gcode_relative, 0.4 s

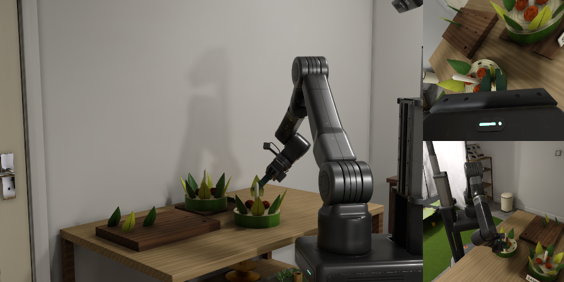R 215 -533 105, 73 17 -66, -12 -92 -37, 9. Base. Camera 536 1431 533, -8 -99 -13, -100 8 -1

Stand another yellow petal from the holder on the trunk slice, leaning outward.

G91 G1 X5.0 Y1.9 Z-4.7 A0.0 B0.0 C0.0 S7.1
